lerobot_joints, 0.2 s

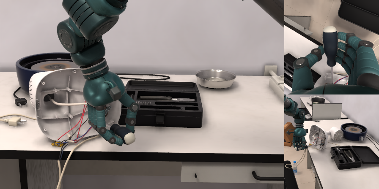R joints -59 47 87 23 62 -75, 379 444 89, 1 -35 -94, -42 85 -32, 24, tips 0 -24 145, 35 19 146, 12 19 146, -12 18 146, -35 16 146. Camera -571 403 510, 94 -1 -33, 0 -100 2
{"j1.pos": -59.1, "j2.pos": 47.0, "j3.pos": 87.3, "j4.pos": 23.1, "j5.pos": 61.6, "j6.pos": -74.6, "grip.pos": 19, "thumb_x.pos": 0.0, "thumb_y.pos": -23.5, "thumb_z.pos": 144.6, "index_x.pos": 34.5, "index_y.pos": 18.5, "index_z.pos": 146.2, "middle_x.pos": 11.5, "middle_y.pos": 19.4, "middle_z.pos": 145.7, "ring_x.pos": -11.5, "ring_y.pos": 17.9, "ring_z.pos": 146.2, "little_x.pos": -34.5, "little_y.pos": 15.7, "little_z.pos": 145.9}

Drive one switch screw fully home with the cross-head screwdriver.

{"j1.pos": -58.1, "j2.pos": 46.4, "j3.pos": 88.0, "j4.pos": 20.3, "j5.pos": 60.8, "j6.pos": -73.0, "grip.pos": 7, "thumb_x.pos": 0.0, "thumb_y.pos": 4.0, "thumb_z.pos": 133.3, "index_x.pos": 34.5, "index_y.pos": 7.4, "index_z.pos": 142.2, "middle_x.pos": 11.5, "middle_y.pos": 4.5, "middle_z.pos": 139.8, "ring_x.pos": -11.5, "ring_y.pos": 7.7, "ring_z.pos": 142.2, "little_x.pos": -34.5, "little_y.pos": 5.1, "little_z.pos": 142.2}
